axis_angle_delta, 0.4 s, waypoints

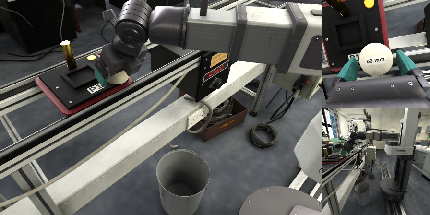R 576 312 845, 50 0 -87, 0 -100 0, 94. Camera 114 583 1206, 54 -49 -69, -68 -74 0

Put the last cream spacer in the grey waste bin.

position: 3.0 0.0 0.1; rotation: -0.25 -0.95 0.20 0.1; gripper: 7.6
